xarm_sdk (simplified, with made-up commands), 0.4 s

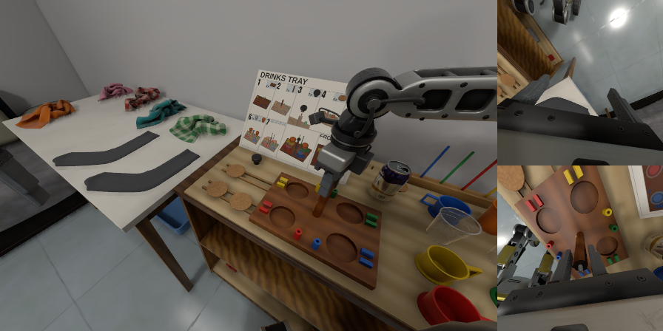R 348 -256 140, 0 0 -100, 48 -88 0, 30. L 345 300 244, 0 0 -100, 0 100 0, 110. Base. Head -13 41. Camera 122 -18 443, 73 -17 -66, -22 -98 0
right.set_servo_cartesian([347.9, -256.4, 140.1, 179.8, 0.0, 28.5])
right.set_gripper_position(232)
left.set_servo_cartesian([345.0, 299.9, 244.1, -180.0, 0.1, -180.0])
left.set_gripper_position(850)
base.move(0.0, 0.0, 0.0)
head.move(-12.7, 41.3)

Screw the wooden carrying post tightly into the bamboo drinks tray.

right.set_servo_cartesian([347.6, -256.6, 139.8, 179.8, 0.0, 77.1])
left.set_servo_cartesian([345.1, 299.6, 244.1, -180.0, 0.1, -180.0])
